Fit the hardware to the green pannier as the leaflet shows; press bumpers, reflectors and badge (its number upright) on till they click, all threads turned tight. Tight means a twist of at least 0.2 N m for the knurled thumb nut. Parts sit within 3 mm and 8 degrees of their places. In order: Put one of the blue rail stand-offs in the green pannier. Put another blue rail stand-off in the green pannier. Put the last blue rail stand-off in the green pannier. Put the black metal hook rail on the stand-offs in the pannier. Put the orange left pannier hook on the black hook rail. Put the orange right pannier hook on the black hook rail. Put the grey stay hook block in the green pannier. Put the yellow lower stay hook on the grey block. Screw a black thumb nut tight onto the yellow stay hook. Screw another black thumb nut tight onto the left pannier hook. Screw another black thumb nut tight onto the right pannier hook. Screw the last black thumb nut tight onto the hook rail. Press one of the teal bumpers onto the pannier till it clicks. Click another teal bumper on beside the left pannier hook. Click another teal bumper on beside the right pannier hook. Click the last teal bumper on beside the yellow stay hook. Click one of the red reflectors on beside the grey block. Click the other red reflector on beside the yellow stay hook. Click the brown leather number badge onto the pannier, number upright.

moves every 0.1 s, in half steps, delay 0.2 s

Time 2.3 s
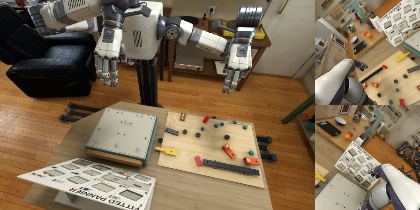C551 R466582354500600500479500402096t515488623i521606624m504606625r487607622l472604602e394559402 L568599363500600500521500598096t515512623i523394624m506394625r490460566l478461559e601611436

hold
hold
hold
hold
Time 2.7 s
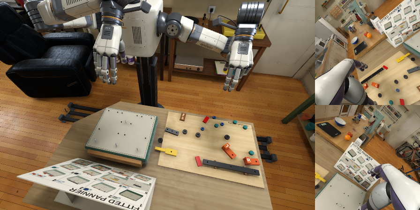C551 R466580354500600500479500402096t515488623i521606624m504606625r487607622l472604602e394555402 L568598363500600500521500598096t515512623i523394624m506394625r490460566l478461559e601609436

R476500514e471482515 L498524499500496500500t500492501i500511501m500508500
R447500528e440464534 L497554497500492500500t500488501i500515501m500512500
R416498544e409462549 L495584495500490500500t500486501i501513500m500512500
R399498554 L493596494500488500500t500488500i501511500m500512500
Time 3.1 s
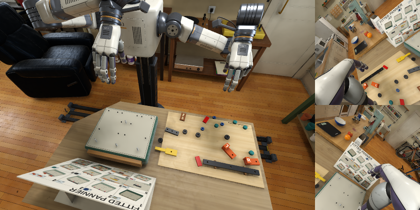C551 R463580356500600500479500402096t515488623i521606624m504606625r487607622l472604602e392554402 L568601363500600500519500598092t515507624i523402626m506399625r490460566l478461559e601610436

R392498559 L493606494500486500500t500487500i500512500m500512500
R389500560 L495610495500484500500t500487500i500512500m500512500
R392500559 L496610493501484498500t500488500i500512500m500512500
R392500559 L496610493501486498500t500490500i500505500m500512500
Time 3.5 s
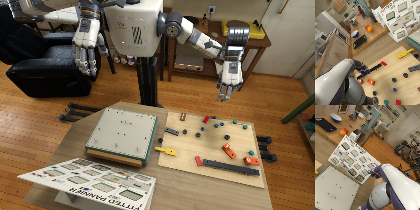C551 R441580368500600499479499402096t515488623i521606624m504606625r487607622l472604602e368551415 L567623362500600500509500600055t515488624i524421625m506417625r490460566l478461559e595627443

R392500559 L495608495500486500500t500492500i500505500m500505500
R390500558 L495610495498486499500t500498500i500503500m500505500
R392500559 L494608492498486499500t500501500i500501500m500501500
R392500559 L494608492500486500500t500495499i500503499m500504499r500500499e472536536
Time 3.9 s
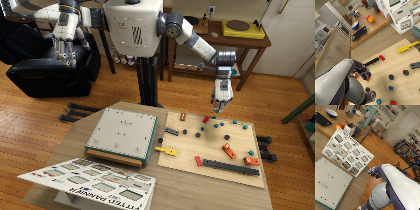C551 R419580379500600499479500402096t515488623i521606624m504606625r487607622l472604602e349557429 L566645360500600500499500600035t515478624i524428625m506427625r490460566l478461559e589638452

R392500559 L494608490500484500500t500498500i500501500m500501500r499500500
R392500557e438538612 L494606490501486498500t500495499i500503499m500503499r500500499
R392500559 L492590492498490499500t500501500i500499500m501500500r500500501
R399498554 L493568494498494499500
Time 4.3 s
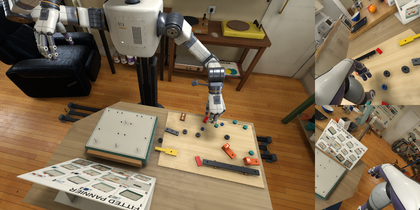C551 R398580391500600500479500402096t515488623i521606624m504606625r487607622l472604602e334565450 L565666358500600500489500599031t515476624i524430625m506430625r490460566l478461559e583645458

R433500536 L497538497500496500500i500499501m500499501
R473500516
L501502496
hold
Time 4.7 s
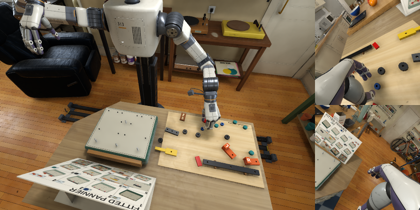C551 R383580399500600500479500402096t515488623i521606624m504606625r487607622l472604602e329571465 L564675358500600500486500599032t515477624i524430626m506430625r490460567l478461559e579649459

hold
hold
hold
R498500499 L500498500
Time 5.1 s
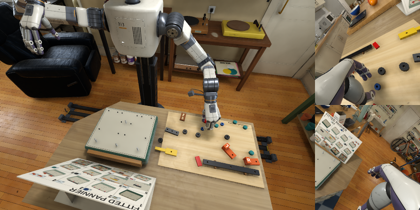C551 R384580398500600500479500402096t515488623i521606624m504606625r487607622l472604602e329571465 L564675357500600500486500599032t515477624i524430626m506430626r490460567l478461559e580649459

R498500499 L500498500
hold
hold
L500518500
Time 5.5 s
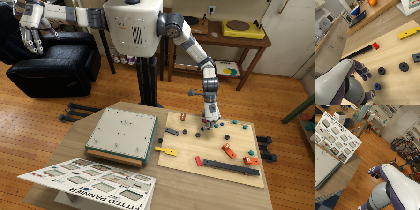C551 R384580398500600500479500402096t515488623i521606624m504606625r487607622l472604602e329571465 L564675357500600500486500599032t515477624i524430626m506430626r490460567l478461559e580649459

L500536500
L500552500
L500554500i500501500m500501500
L502546501t500496499i500503499m500503499r500500499
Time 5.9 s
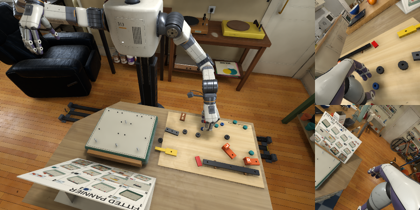C551 R384580399500600500479500402096t515488623i521606624m504606625r487607622l472604602e329571465 L564680357500600500486500599032t515477624i524430626m506430626r490460567l478461559e578650461

L500532500t500496501i500505500m500505500
L500516500t500490501i500511500m500511500
Lt500491500i500504500m500505500
R501500498 L500506500500498500500t500494500i500506500m500506500
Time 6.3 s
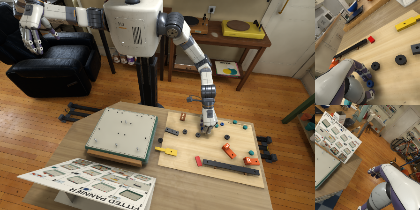C551 R384580399500600500479500402096t515488623i521606624m504606625r487607622l472604602e329571465 L564687357500600500486500599022t515473625i524436626m506436626r490460566l478461559e576651462

Lt501495499i500502500m500502500
Lt501491497i499505499m500504498r500500499l501500499
L502502501500502500500t502484495i499506498m500506497r500500497l501500497
L502478501t502484494i499507497m500506497
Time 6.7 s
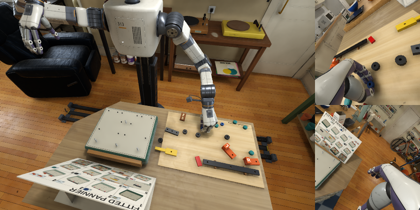C551 R383580399500600500479500402096t515488623i521606624m504606625r487607622l472604602e329571465 L564687357500600500486500599014t515469625i524441626m506441625r490460566l479461559e576652462

L500450500t502485495r500500497l501500497
L501436498i498508497r500500497
L500444500t501487496l501499498
L500466500r500500497l500500498
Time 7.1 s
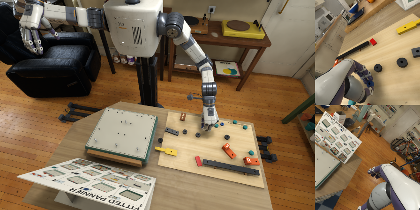C551 R384580398500600500479500402096t515488623i521606624m504606625r487607622l472604602e329571465 L564679357500600500486500599011t515467624i524441625m506441625r490460562l479461555e578650461

hold
Lr500499497l500500498
hold
hold
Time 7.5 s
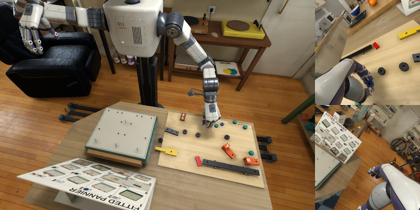C551 R384580398500600500479500402096t515488623i521606624m504606625r487607622l472604602e329571465 L564675357500600500486500599011t515467624i524441625m506441625r490460558l479460552e579649459

Lm499506497r500499499l500499499
hold
L501502498
Lm500506498r499499499l500499499
hold
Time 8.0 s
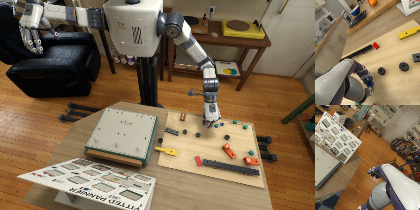C551 R384580399500600500479500402096t515488623i521606624m504606625r487607622l472604602e329571465 L564675357500600500486500599011t514467624i524441625m505441624r490459557l478459552e579649459

hold
L483482494
L463462484498500499500
L441444474
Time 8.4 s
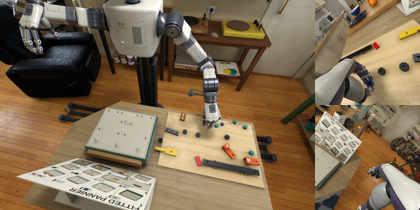C551 R384580399500600500479500402096t515488623i521606624m504606625r487607622l472604602e329571465 L563674357500600500486500599011t514467624i524441625m506441625r490458556l478458551e579649458

L424440468
L410446464
L403458460499500502500
L397472459
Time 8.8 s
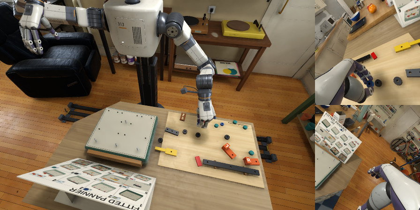C551 R384580399500600500479500402096t515488623i521606624m504606625r487607622l472604602e329571465 L550664351500600499486501599011t514467624i524441625m506441625r490458556l478458551e578649445

L396486456498500501500
L395496458
L393498458498500501500
L395498458
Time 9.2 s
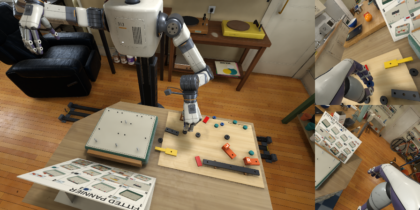C551 R384580399500600500479500402096t515488623i521606624m504606625r487607622l472604602e329571465 L532660344500600498486502599011t514467624i524441625m506441625r490458556l478458551e572651431

L394500456498500501500
L394500456
L393500458498500501500
L395500458
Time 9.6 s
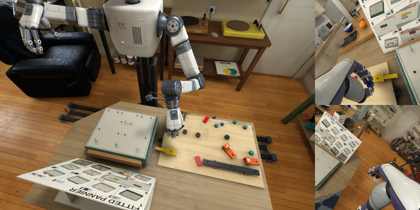C551 R384580399500600500479500402096t515488623i521606624m504606625r487607622l472604602e329571465 L508660334499600497486503599011t514467624i524441625m506441625r490458556l478458551e553654414

L395500458498500501500
L396502456
L399504459498500501500
L418512466
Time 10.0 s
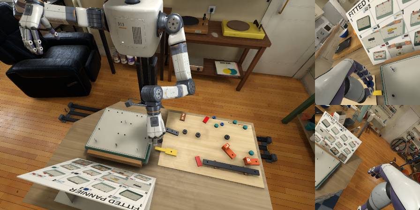C551 R384580399500600500479500402096t515488623i521606624m504606625r487607622l472604602e329571465 L487660325498600496486503599011t514467624i524441625m506441625r490458556l478458551e536653404

L440516476
L468514488
hold
hold
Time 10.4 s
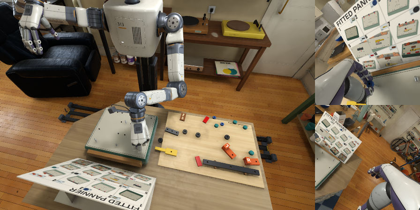C551 R383580398500600500479500402096t515488623i521606624m504606625r487607622l472604602e329571465 L474662320498600496486504599011t514467624i524441625m506441625r490458556l478458551e525651400

hold
hold
L500502500498500499500
L502504501497500495500
L502508501497500495500
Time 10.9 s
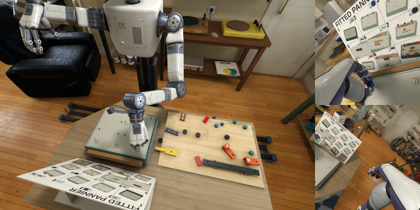C551 R384580399500600500479500402096t515488623i521606624m504606625r487607622l472604602e329571465 L474662320498600495486504599011t514467624i524441625m506441625r490458556l478458551e525651400

L502510501
L500512500
L500512500
L500512500
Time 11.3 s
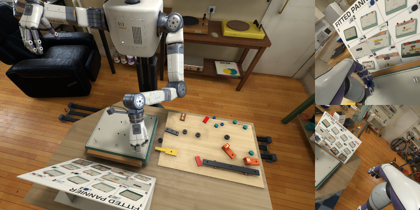C551 R384580399500600500479500402096t515488623i521606624m504606625r487607622l472604602e329571465 L475664320500600494486506599011t514467624i524441625m506441625r490458556l478458551e526652401

L500510500
L500510500
L500512500
L500512500
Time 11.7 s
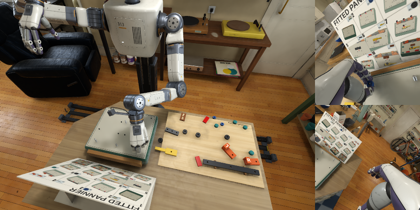C551 R384580399500600500479500402096t515488623i521606624m504606625r487607622l472604602e329571465 L475666320500600494486506599011t514467624i524441625m506441625r490458556l478458551e526652401

L500512500t501488497i498509497r500499500
L500512500
L500512500
L500512500
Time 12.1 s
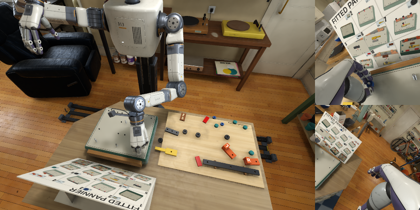C551 R384580399500600500479500402096t515488623i521606624m504606625r487607622l472604602e329571465 L475668320500600494486506599011t514467624i524441625m506441625r490458556l478458551e526653402

L500512500
L500512500t502489497i499507498
L499510502m500505498
L500508500t502490497
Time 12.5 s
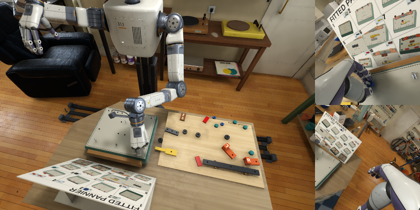C551 R384580399500600500479500402096t515488623i521606624m504606625r487607622l472604602e329571465 L475671320500600494486506599011t514467624i523441625m506442625r490457556l478458551e526654403

Li499506498m500504498
Lt501491498
hold
L500506500501500498500
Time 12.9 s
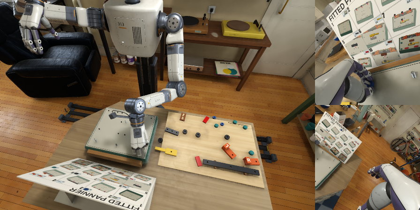C551 R384580399500600500479500402096t515488623i521606624m504606625r487607622l472604602e329571465 L475672320500600494486506599011t514467624i524441625m506441625r490457556l478458551e526654403

hold
L501500498500500500500
hold
hold
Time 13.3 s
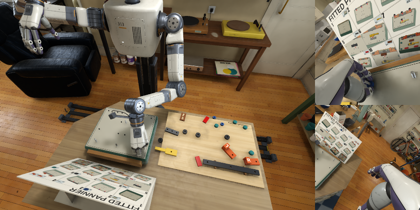C551 R384580399500600500479500402096t515488623i521606624m504606625r487607622l472604602e329571465 L474672320500600494486506599011t514467624i524441625m506441625r490457556l478458551e526654403

hold
L502504501t502492498i499505499m500503499
L501506502t501497499i499502499m500501499
Lt500501500i500499500m500499500
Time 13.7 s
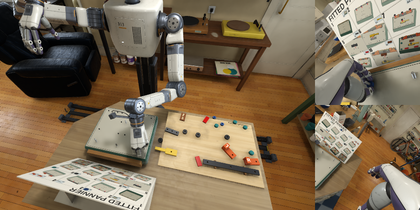C551 R384580399500600500479500402096t515488623i521606624m504606625r487607622l472604602e329571465 L474671320500600494486506599011t514468624i524441625m506441625r490457556l478458551e526654403

L500500500t500503500i500498500m500497500
L500470500t499506500i500496500m500496500
L498438499t500508500i500493499m500493500r500501502l500501503
L498426499t501505500i500494500r500502506
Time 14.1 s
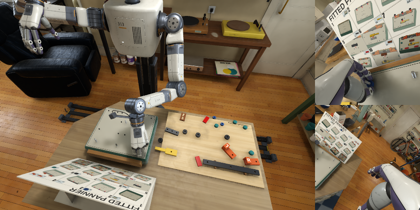C551 R384580399500600500479500402096t515488623i521606624m504606625r487607622l472604602e329571465 L475671320500600494486506599015t514469624i524439626m506439625r490457556l478458551e526654403

L500442500t501502500r500500505l501502506
L500468500t501499500r500500503
Lr500500502l500500503
Lr500500502l500500502
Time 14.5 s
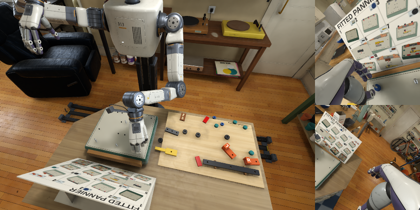C551 R384580399500600500479500402096t515488623i521606624m504606625r487607622l472604602e329571465 L475659320500600493486506599028t514475624i524432625m506432625r490458561l478460556e524650399

Lr500500502
Lr500500502
Ll501500501 B500504500
Lr500501501 B500517500
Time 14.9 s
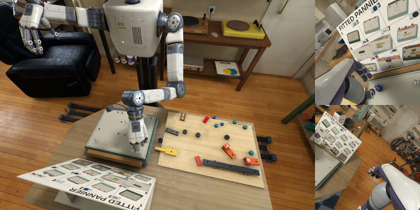C551 R384580399500600500479500402096t515488623i521606624m504606625r487607622l472604602e329571465 L474658320500600494486506599027t515474624i524432626m506432625r490459564l478461559e524650399

Lr500501501 B500533500
L511502499500500500500 B500544500
B500547500
B500542500
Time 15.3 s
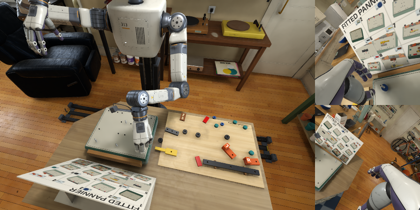C551 R394580396501600500479500402096t515488623i521606624m504606625r487607622l472604602e340571463 L485658318501600494486507599027t515474624i524432626m506432625r490460566l479461559e536650396

B500527500
B500510500
hold
hold
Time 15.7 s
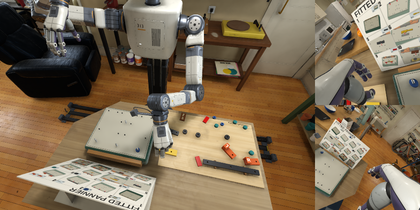C551 R410579393499600500479500402096t515488623i521606624m504606625r487607622l472604602e352571460 L500659315500600494486506599027t515474624i524432626m506432625r490460566l479461559e548650394

hold
hold
hold
hold
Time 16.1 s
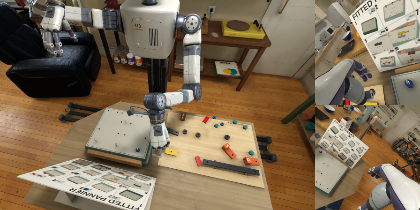C551 R407580394500600500479500402096t515488623i521606624m504606625r487607622l472604602e352571460 L498658315501600494486507599027t515474624i524432626m506432625r490460566l479461559e548650394

hold
hold
hold
hold
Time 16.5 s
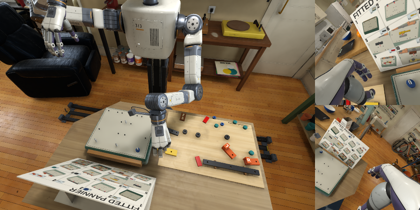C551 R407580394500600500479500402096t515488623i521606624m504606625r487607622l472604602e352571460 L498658315501600494486507599027t515474624i524432626m506432625r490460566l479461559e548650394

L526500513t500503500i500498500m501497500
L549500525
L577502539502500501500m500498500
L593502547
